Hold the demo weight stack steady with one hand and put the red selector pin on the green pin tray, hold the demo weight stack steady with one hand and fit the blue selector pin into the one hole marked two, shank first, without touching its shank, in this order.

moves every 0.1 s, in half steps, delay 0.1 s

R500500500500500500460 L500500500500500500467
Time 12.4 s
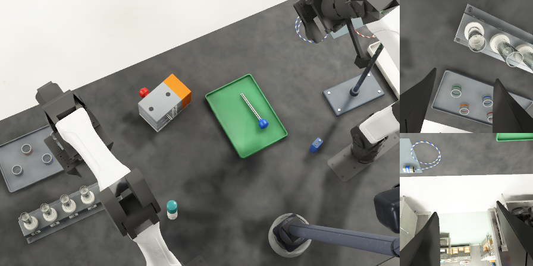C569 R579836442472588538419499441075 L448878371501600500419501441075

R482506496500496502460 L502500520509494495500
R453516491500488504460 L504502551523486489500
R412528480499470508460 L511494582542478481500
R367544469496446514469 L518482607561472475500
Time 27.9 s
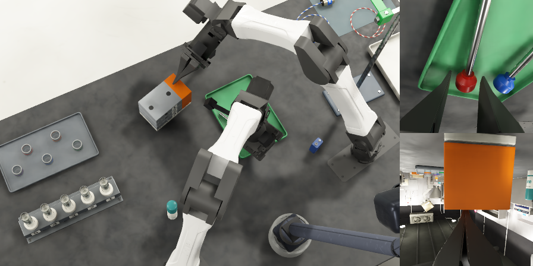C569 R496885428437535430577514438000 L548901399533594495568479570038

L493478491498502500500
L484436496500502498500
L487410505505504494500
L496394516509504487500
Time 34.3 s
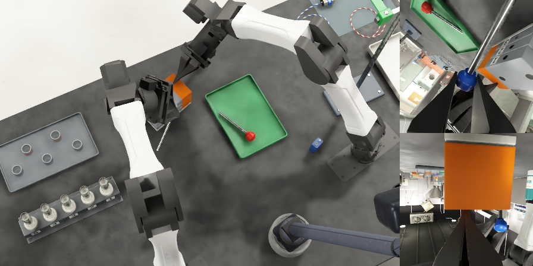C569 R496885429437535430577514438000 L493874405564563544424547545024

L389506540458432441500
L386512546458434439500
L383516553459434437500
L381520561459434435500
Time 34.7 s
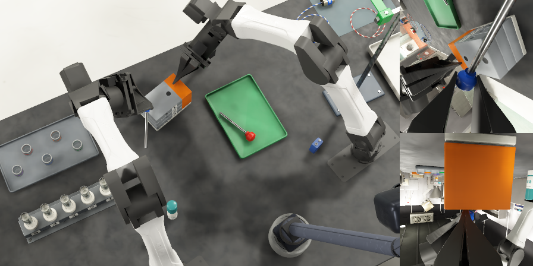C569 R496885429437535430577514438000 L476876411562557554427567513024

L380524569461434433500
L380530585463434432500
L384538604467434432500
L407542629475440435500
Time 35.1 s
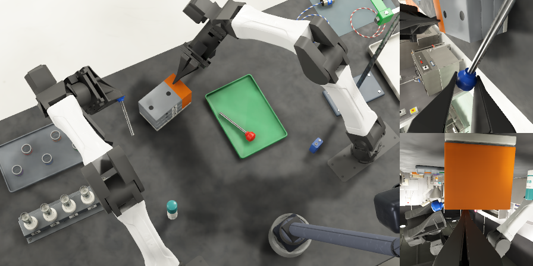C569 R496885429437535430577514438000 L459881420558552563445582483024

L438546646483446440500
L487560639483454450500
L529566624485462458500
L560540595489476471500
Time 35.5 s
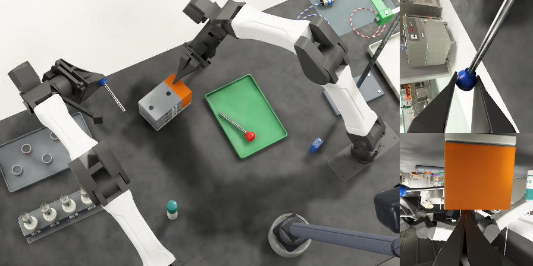C569 R496885429437535430577514438000 L451890436554546571470589466024

L573510570496486483500
L559498545
hold
hold
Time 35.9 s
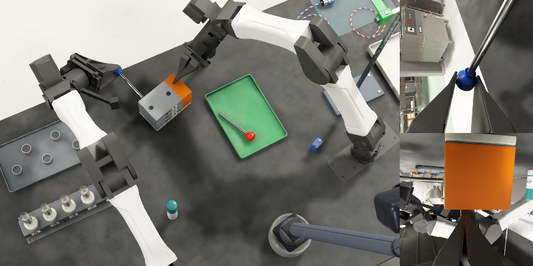C569 R496885429437535430577514438000 L462895443555545570479589460024

L494462513
L491460511509496505500
hold
hold
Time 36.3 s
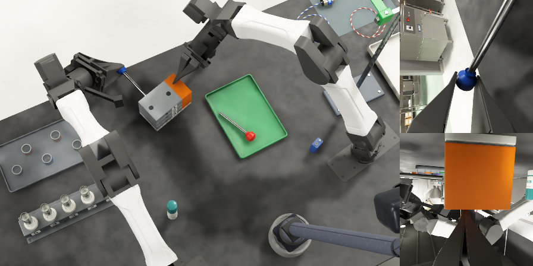C569 R496885429437535430577514438000 L462895444554544571479589460024

L494460503509496505500
L492458501511494507500
L494458495
L495458491
hold
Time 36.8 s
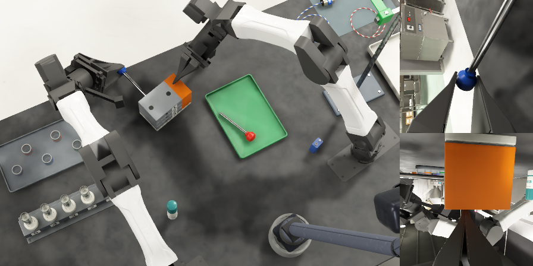C569 R496885429437535430577514438000 L462895443554544572479590460024

hold
hold
hold
hold
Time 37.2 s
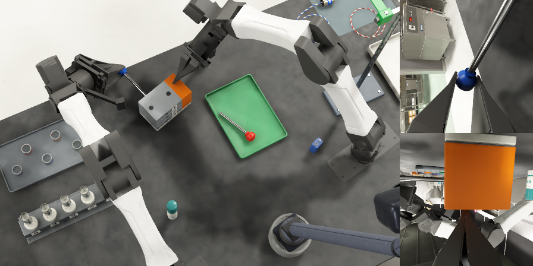C569 R496885429437535430577514438000 L462894443553543573478590462024

hold
L490470499
L492472499
L494472497
L496472498
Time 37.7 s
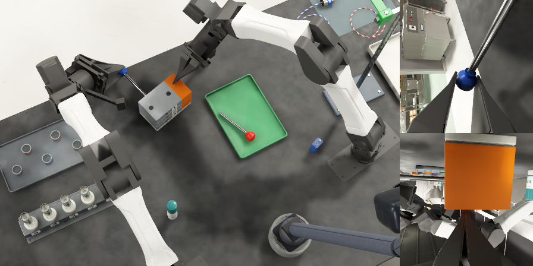C569 R496885429437535430577514438000 L463894442553543573478590462024

L498470498508496505500
L500468500
L500468498
L502470498
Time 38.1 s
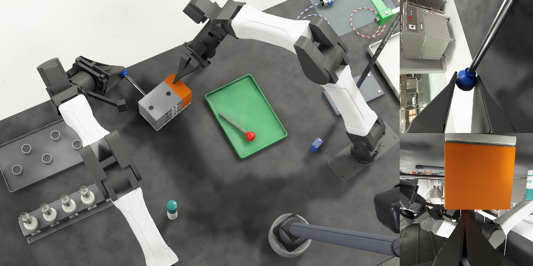C569 R496885429437535430577514438000 L463894442552543573478590462024

L502470496
L505472494
L507474491
L507474489
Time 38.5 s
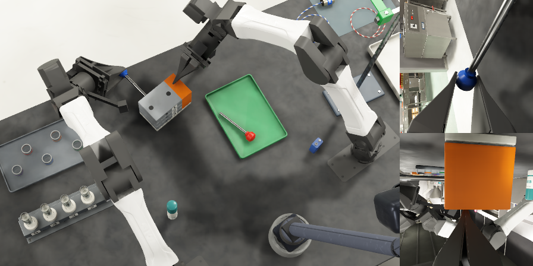C569 R496885429437535430577514438000 L464894441552543574478590462024

L507474491
L505472492506500505500
hold
L502470498
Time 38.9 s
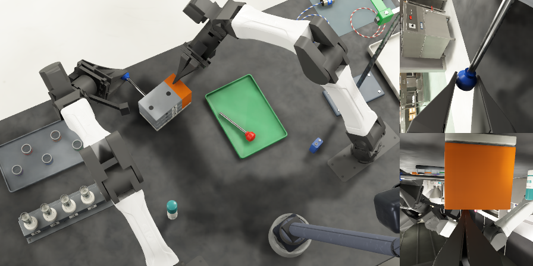C569 R496885429437535430577514438000 L465894440552543573479590462024

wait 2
L513472487504506500508
L529472475502512498500
L542474464500518496500
L553474454501522494508
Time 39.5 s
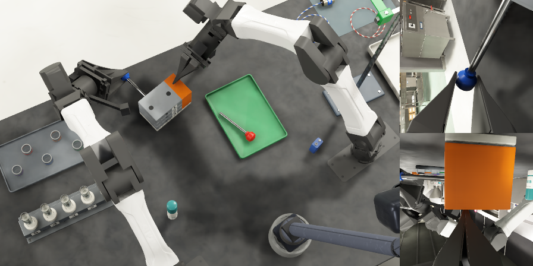C569 R496885429437535430577514438000 L465894439552544573479590462025

L562476447499526492500
L566476445497526492500
L569476441495528489500
L569476441493526487500
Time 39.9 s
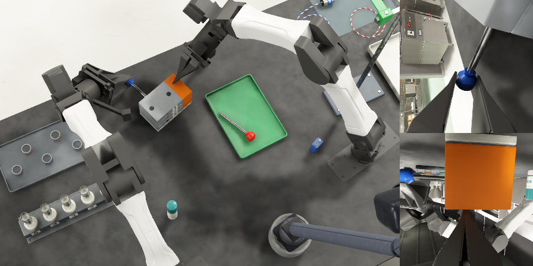C569 R496885429437535430577514438000 L470894434557544569476590462025

L562476445493524487500
L558476450493520487500
L553478460497516492500
L548478467501514494500
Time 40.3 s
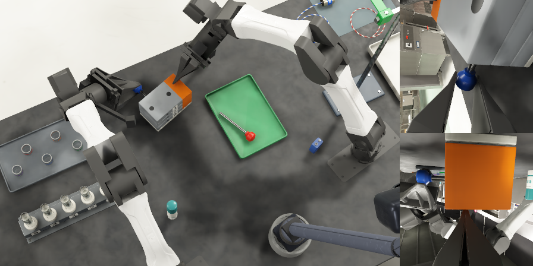C569 R496885429437535430577514438000 L475894429563544563475589462025

L543476471501510494500
L539476476499506492500
L534476480
L532476483
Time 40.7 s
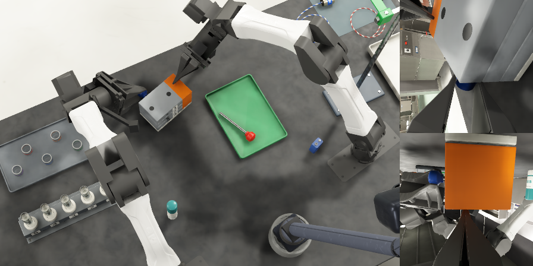C569 R496885429437535430577514438000 L478894426565545561475589462025

hold
L525476491
hold
hold
